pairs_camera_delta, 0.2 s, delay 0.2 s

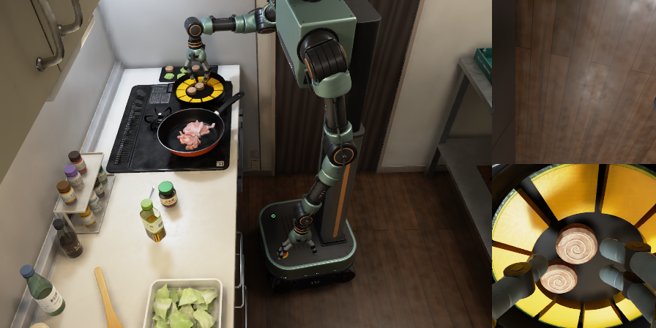R -217 -394 1938, 1 77 64, 95 18 -24, 41, tips 0 -30 146, 12 28 147, -12 29 146. L 208 367 1738, -4 77 63, 99 -6 12, 126, tips 0 75 145, 12 -74 147, -12 -74 147. Base. Camera 2063, -5 -70 -72

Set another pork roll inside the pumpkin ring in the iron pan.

R: position x=-19 y=-54 z=+4 rotation rx=+6.2 ry=+25.2 rz=+19.8 grip=+1 thumb thumb_x=+0 thumb_y=-1 thumb_z=+0 index index_x=+0 index_y=+0 index_z=+0 middle middle_x=+0 middle_y=+1 middle_z=+0 | L: position x=+0 y=+0 z=+0 | base forward=+0 left=+0 turn_left=+0.0
